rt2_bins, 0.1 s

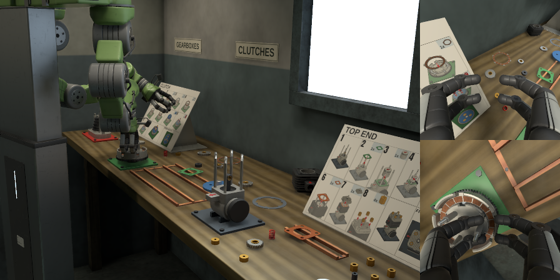R 307 23 57, 7 4 -100, -75 -66 -7, 15, tips 18 -16 130, 18 14 130, -18 15 130, -18 -14 130. L 569 61 200, 43 -68 -59, -84 -54 1, 28, tips 19 22 131, 18 -22 131, -18 -23 130, -18 22 131. Base. Camera -826 -1441 548, 72 66 -23, 68 -74 1

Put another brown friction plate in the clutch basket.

0 128 128 128 128 128 128 200 128 128 128 128 129 128 128 130 128 128 128 128 128 128 128 128 128 128 198 128 128 128 128 128 128 128 128 128 128 128 128 128 128 128
